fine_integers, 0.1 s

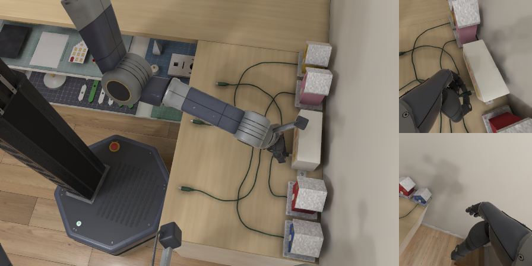R 542 -271 332, 0 0 -100, 100 0 0, 96, tips 15 -12 123, 21 106 124, 4 106 125, -13 107 122, -28 104 102. L 608 150 31, 52 -29 -80, 17 -88 43, 1, tips 17 -34 106, 19 -55 109, 6 -44 65, -10 -43 57, -22 -42 52. Base. Camera 521 -224 971, -15 36 -92, 94 33 -3
54152,-27100,33186,-22184,-22189,-3,9600,1492,-1201,12307,2112,10564,12424,394,10632,12533,-1256,10667,12163,-2816,10435,10223,60762,14973,3055,26331,4029,6882,71,1745,-3415,10644,1926,-5548,10871,644,-4424,6490,-988,-4263,5717,-2199,-4166,5198,0,0,0

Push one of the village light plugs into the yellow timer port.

54114,-27097,33203,-22193,-22200,-8,9600,1492,-1200,12307,2113,10562,12425,393,10631,12533,-1256,10666,12164,-2816,10434,10224,61222,15063,3079,26343,4132,6877,34,1788,-3821,10431,1993,-5019,10615,645,-4446,6444,-998,-4266,5716,-2123,-4135,5182,7,6,2
